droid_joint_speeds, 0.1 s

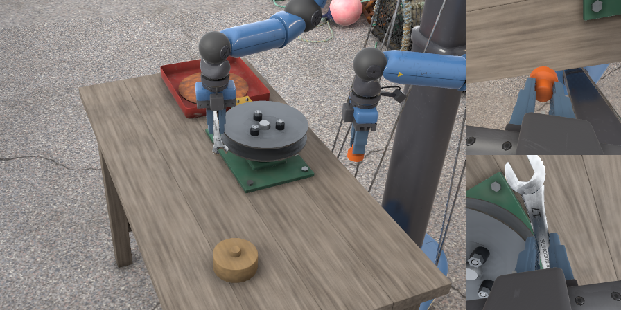R joints -22 21 77 0 -99 -52, 526 -32 150, -1 -1 -100, 96 -27 -1, 17. L joints -19 -32 129 0 -97 -1, 228 163 142, 0 0 -100, -35 -94 0, 22. Torso joints 805. Base. Camera 980 1178 994, -31 -75 -58, -93 38 1

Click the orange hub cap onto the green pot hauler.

[0.03, 0.69, -1.26, 0.03, 0.60, -0.26, 1.00, -0.01, 0.00, 0.00, 0.00, 0.00, 0.01, 1.00, 0.000, 0.000, 0.000, 0.00]
